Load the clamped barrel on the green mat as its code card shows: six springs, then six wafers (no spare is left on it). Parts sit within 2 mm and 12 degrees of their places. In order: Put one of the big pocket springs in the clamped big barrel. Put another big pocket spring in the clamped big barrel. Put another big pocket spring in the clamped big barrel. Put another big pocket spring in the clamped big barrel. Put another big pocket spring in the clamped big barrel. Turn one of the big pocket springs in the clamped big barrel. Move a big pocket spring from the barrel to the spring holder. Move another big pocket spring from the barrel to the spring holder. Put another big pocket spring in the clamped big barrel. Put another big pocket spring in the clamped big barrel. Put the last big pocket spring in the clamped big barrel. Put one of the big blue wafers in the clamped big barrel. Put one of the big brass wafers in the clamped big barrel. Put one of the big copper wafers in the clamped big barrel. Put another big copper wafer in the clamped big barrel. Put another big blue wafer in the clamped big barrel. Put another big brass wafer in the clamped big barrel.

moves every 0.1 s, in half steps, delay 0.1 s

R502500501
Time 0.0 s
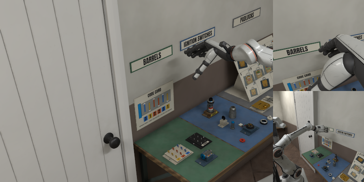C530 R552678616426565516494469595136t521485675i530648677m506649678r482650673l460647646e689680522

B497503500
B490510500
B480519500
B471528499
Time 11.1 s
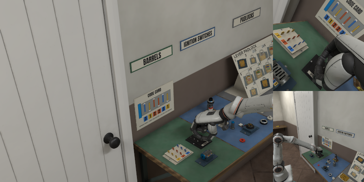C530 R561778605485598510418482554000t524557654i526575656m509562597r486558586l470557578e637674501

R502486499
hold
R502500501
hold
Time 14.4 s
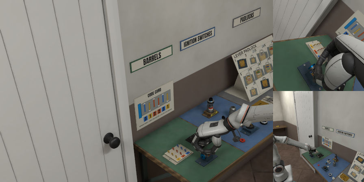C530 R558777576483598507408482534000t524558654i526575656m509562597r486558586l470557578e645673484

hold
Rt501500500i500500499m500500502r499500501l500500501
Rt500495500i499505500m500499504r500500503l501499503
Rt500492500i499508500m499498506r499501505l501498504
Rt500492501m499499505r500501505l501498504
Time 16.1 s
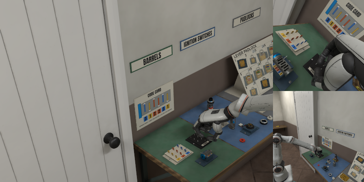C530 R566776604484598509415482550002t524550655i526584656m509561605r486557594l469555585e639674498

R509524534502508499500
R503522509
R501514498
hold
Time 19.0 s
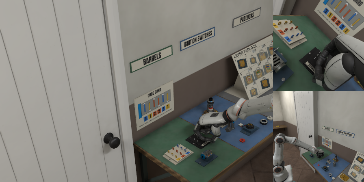C530 R566784609485598510418482554000t525557654i527575657m509562600r486557589l470556580e637675505

Rm500500498r500501498l500501498
R502494501
R502494501m500500499
R502492501
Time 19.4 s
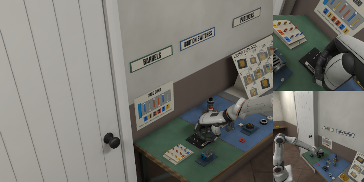C530 R566784609485598510418482554000t524557654i527575657m509562597r486558587l469557578e637675505

R501490498
R502480499
R502472501
R501466502
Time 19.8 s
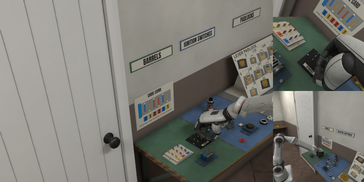C530 R566781609485598510418482554000t524557654i527575657m509562597r486558586l469557578e637675504

R502468501
R502480499
hold
hold
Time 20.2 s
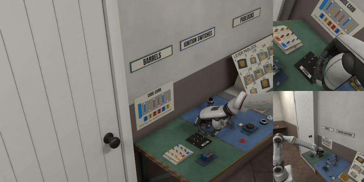C530 R566776609485598510418482554000t524557654i527575657m509562597r486558586l469557578e638675501

R502490488
R501482475
R496482457502496501500
R492488443500492500500
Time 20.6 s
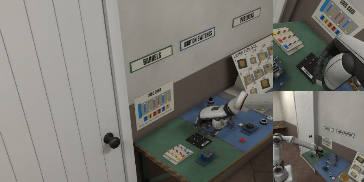C530 R566773604485598511417482553000t524557654i527575657m509562597r486558586l469557578e640674496

R487492433500488500500
R483496430500484500500
R483498426498482499500
R481500423498482501500
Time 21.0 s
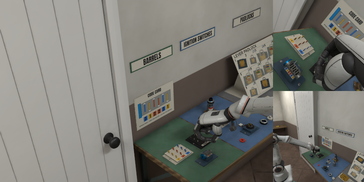C530 R562772589484598510412482543000t524557654i527575657m509562597r486558586l469557578e643673487

R483502430498484501500
R488504444498486499500
R492510464498490499500
R495516482
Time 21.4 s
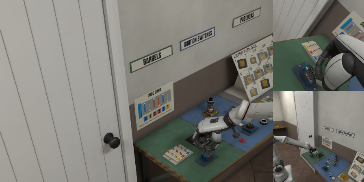C530 R559773577483598508408482535000t524557654i527575657m509562597r486558586l469557578e645673482

R500512494
hold
hold
hold
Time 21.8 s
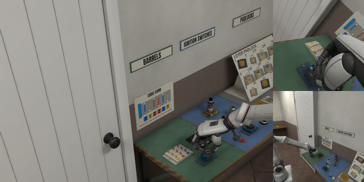C530 R558775576483598507408482534000t524557654i527575657m509562597r486558586l469557578e645673483

hold
R500502500
hold
R501502498
R502502499
R502504499
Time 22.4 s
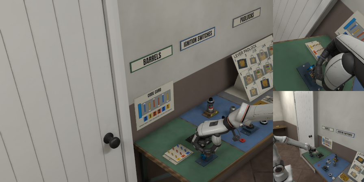C530 R558776576483598507408482534000t524557654i527575657m509562597r486558586l469557578e645673483

R502504501
R500504500
hold
hold
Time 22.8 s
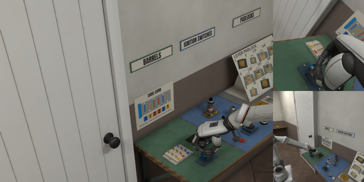C530 R558777576483598507408482534000t524557654i527575657m509562597r486558586l469557578e645673484

hold
Rt501500500i500501499m500500502r499500501l501499502
Rt500496500i499505499m500499504r500500503l500500502
Rt500493500i499508500m499500508r500499507l500500504
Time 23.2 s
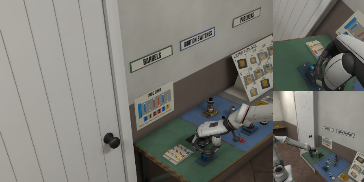C530 R558777576483598507408482534000t524557654i527575657m509562597r486558587l469557578e645673484

Rt500493501m500499505l500500502
Rt500494501i499504501m500500503r500500503l500500502
Rt500498500m500500501r500500501l500500502
hold
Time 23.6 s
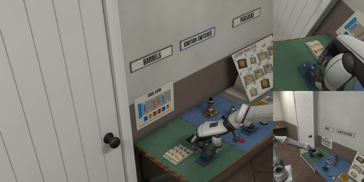C530 R558777576483598507408482534001t524550655i526583657m509561604r486557593l469557582e645673484

R502496501t500501500l501499501
R501484502l501499501
R502472509
R502480530500504500500
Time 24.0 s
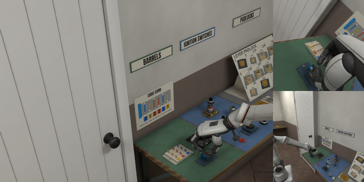C530 R558775576483598507408482534001t524550655i525583657m509561605r486557594l470556584e645673483

R501496552500510500500
R498508575500514500500
R498510589500518500500
R498512591500518500500
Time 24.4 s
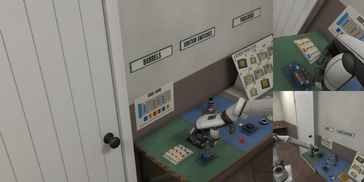C530 R558774589484598508411482542001t524550655i525583657m509561605r486557594l470556584e642673489

R500512592502518501500
R500516577504516501500
R499518560504512501500
R498522533504508501500
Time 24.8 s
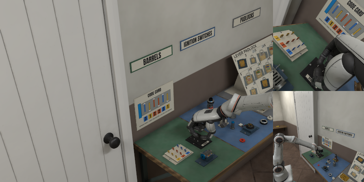C530 R558778608485598509416483552001t524550655i525583657m509561605r486557594l470556584e636675503

R499522510
R500512500
R501502498
hold
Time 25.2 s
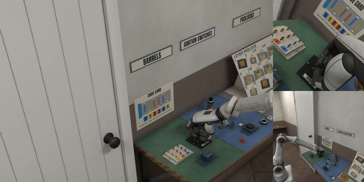C530 R558782611485598510418482554001t524550655i525583657m509561605r486557594l470556584e634676507

R502498499
hold
R501502496i501500500m499500500
R498504493
R496506493
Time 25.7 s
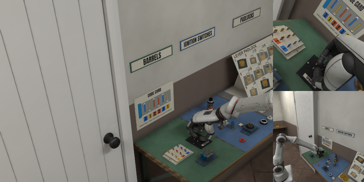C530 R558782611485598511418482554001t524550655i526583657m509561605r486557594l470556584e634676507

R498506493i499500500
R498506493m501500500
R498506493
hold
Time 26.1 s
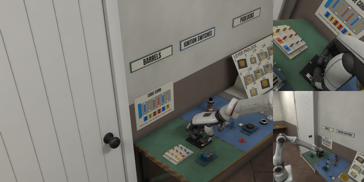C530 R557784609485598511418482554001t524550655i526583657m508561605r486557594l470556584e634676507

hold
hold
Rt500505500i501494500
hold
Ri501494500
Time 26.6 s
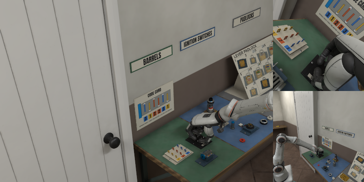C530 R556784609485598511418481554000t524551655i526582657m509561605r486557594l470556584e634676507

Rt500504500i500495499
hold
Rt500504500
Rt500500499
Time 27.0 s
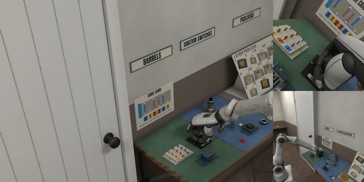C530 R556784609485598511418481554000t524556655i526576657m509561605r486557594l470556584e634676507

Rt500501499i500497499m500501497r500501497l500500498
Rt500501499m500500496r500500496l500500496
Rm500500496r500500496
Rm500500496r500500496l501501497
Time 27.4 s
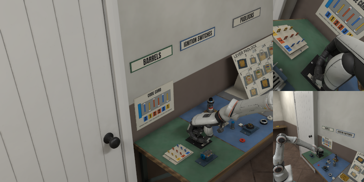C530 R556784609485598511418481554000t524556655i526575657m509562602r486557591l470556582e634676507

R502498501l501501498
Rm500500497r499501497
R504496501l500500499
R502494501
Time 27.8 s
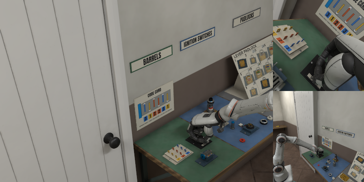C530 R557784609485598511418482554000t524556655i526574657m510562598r486558587l470557579e634676507

R502492501
R501492498i500498499
R502486501
R502476501
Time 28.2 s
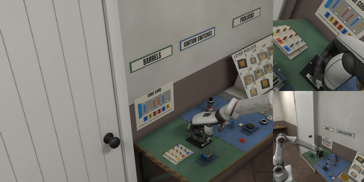C530 R557783609485598511418481554000t524556655i526574657m510562597r486558586l469557578e634676507

R504468501
R504466501
R502472501
hold
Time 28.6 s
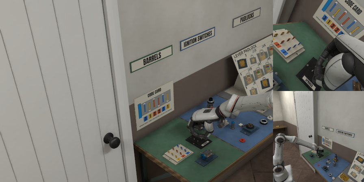C530 R557777610485598511418481554000t524556655i526574657m510562597r486558586l469557578e635675504

hold
hold
hold
R505510504r500501500
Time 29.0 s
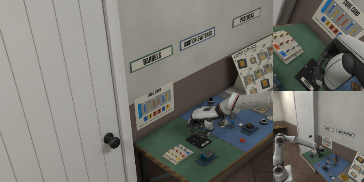C530 R557776610485598511418482554000t524556655i526574657m510562597r486558586l469557578e635675504

R508524507t500500499i500501499m499500502r500500501l501500501
R505528504t500496500i499506500m499500503r500500503l500500502
R502522501t500494500i499509500m499502505r500499507
R502512499500500500500m500502505l500500502
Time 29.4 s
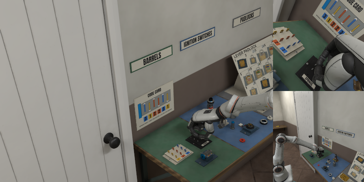C530 R558780611485598511418482554000t524554654i526578656m509562600r486558588l469557580e635676506

Rt500497500m500500503r500500503l500500502
Rm500499502r500500501l500500502
Rm500499502r500500501l501500502
R501500498
R499502496l501499501
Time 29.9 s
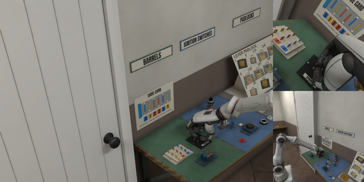C530 R558782611485598510418482554001t524550654i526583657m509562605r486557594l469557583e634676507

R497504495l500499501
R498506493l500499501
R498506493
R498506493l501500501
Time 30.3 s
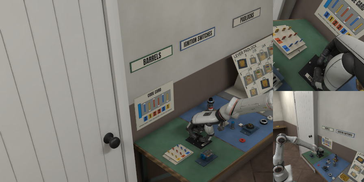C530 R557783610485598510418482554002t524550654i526584657m509562605r486557594l469556584e634676507

R498506493
hold
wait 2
Rt500505500i500495500
hold
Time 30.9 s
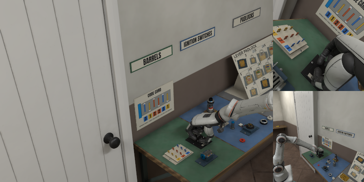C530 R557784609485598510418482554002t524550654i526584657m509562605r486557594l470556585e634676507

Ri500495500
Rt500503500i501495500
Rt500503500i501495500
Rt500503500i500495499
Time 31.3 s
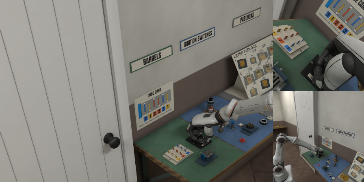C530 R557784609485598510418482554000t524556655i526577657m509562605r486557594l470556585e634676507

Rt501500500i500499499
Rt500502499i500497498m500500499r500500498l500500499
Rm500500496r500500496l500500497
Rt500502499m500500495r500500496l501500496
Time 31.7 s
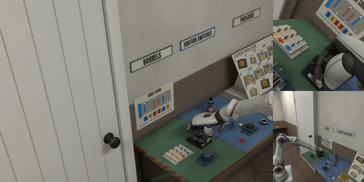C530 R557784609485598510418482554000t524557655i526575657m509562604r486557593l470556584e634676507

Rm500500495r500500496l501501496
Rm500500496r500501496
R502498501l500501498
R501496502m500500498r500501498
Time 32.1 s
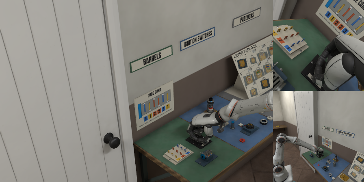C530 R557784609485598510418482554000t524557655i526575657m509562598r486557588l470557579e634676507

R502494501l500500499
R502492499r500501499
R502492499
R502486501
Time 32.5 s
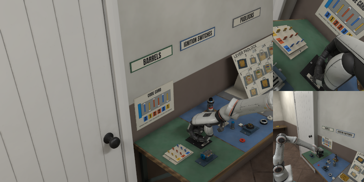C530 R557783609485598510418482554000t524557654i526575656m509562597r486558586l470557578e634676507

R502476501
R502466501
R502466501
R502474501
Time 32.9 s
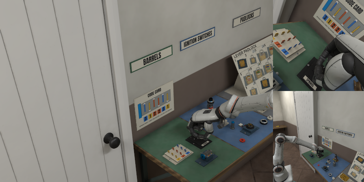C530 R557778610485598511418482554000t524557654i526575656m509562597r486559586l470557578e635675505

R502486501
hold
hold
R502500499
R502494492
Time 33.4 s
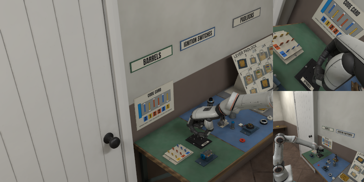C530 R557776610485598510418482554000t524557654i526575656m509562597r486559586l470557578e635675504

R501486482
R505482464
R507484448
R509490434
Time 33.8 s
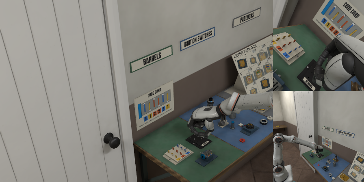C530 R557774606485598511418482554000t524557654i526575656m509562597r486559586l470557578e637674500

R512494426
R515498423
R516500419
R515500423
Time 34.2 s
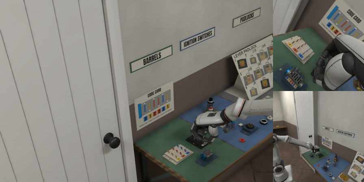C530 R559772590485598511418481554000t524557654i526575656m509562597r486559586l470557578e643673486

R512502433
R508508452m500500499r499500499
R506516473l501500499
R503514489
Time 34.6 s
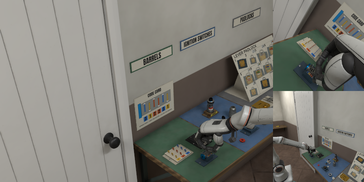C530 R561773576485598511418481554000t524557654i526575656m509562597r486558586l470557578e650674475

R501508496
hold
hold
R502498501
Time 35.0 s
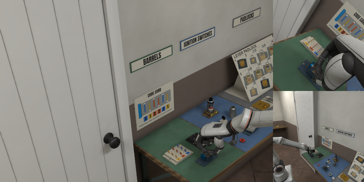C530 R562775574485598510418482554000t524557654i526575656m509562596r486558585l470557577e651674474

Rm500500501l500500501
R500500500
R500502500
Rl501500500
R502502501
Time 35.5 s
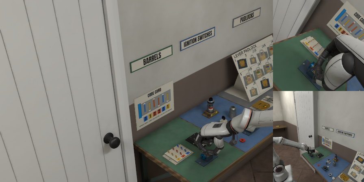C530 R562775574485598510418482554000t524557654i526575656m510562597r485558586l469557578e650674475

hold
R502502501
R501502498
R501504498
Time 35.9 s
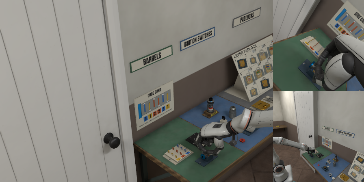C530 R562776574485598510418482554000t524557654i526575656m510562597r486558586l469557578e650674475

R502504501
hold
Rm499500500
hold
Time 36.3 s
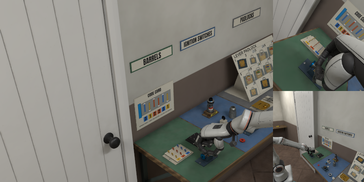C530 R562777574485598510418482554000t524557654i526575656m509562597r486558586l469557578e650674475

hold
Rt500501499i500499499r500500501
Rt500498500i500503500m500500503r500500503l501500502
Rt500494500i499507500m500500507r500499507l500500504
Rt500493500i499508500m500500508r500499507l500500504
Rm500499505r500499504
Rm500500502r500500502l500500502
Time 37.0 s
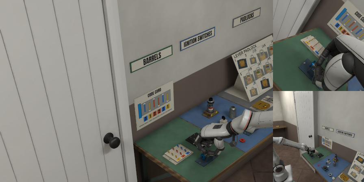C530 R562777574485598510418482554000t524552654i526581656m509562603r486557592l469557582e650674475

Rl501499502
hold
R500492500
R501478502
R502474515
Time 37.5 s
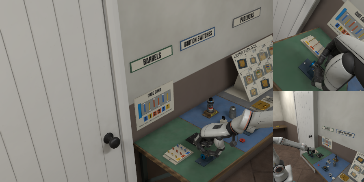C530 R562776574485598510418482554002t524549654i526583656m509562605r486557594l470556584e650674475

R502484534
R502500557
R503506574
R503510587
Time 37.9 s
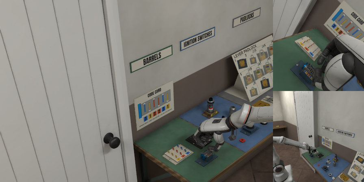C530 R562773581485598510418482554002t524549654i526583656m509562605r486557594l470556584e647673479

R504510591
R503510593
R503508587
R502510576
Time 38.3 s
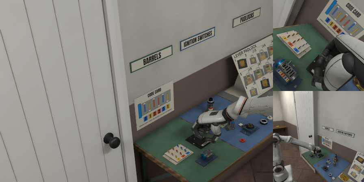C530 R563776601485598509418482554002t524549654i526583656m509562605r486557594l470556584e639674496

R502516561
R501520540
R499522516
R499516502
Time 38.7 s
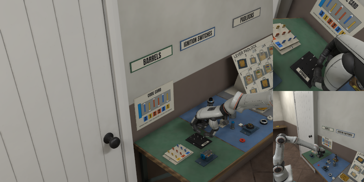C530 R563780615485598509418482554002t524549654i526583656m509562605r486557594l470556584e635677509

hold
hold
hold
hold
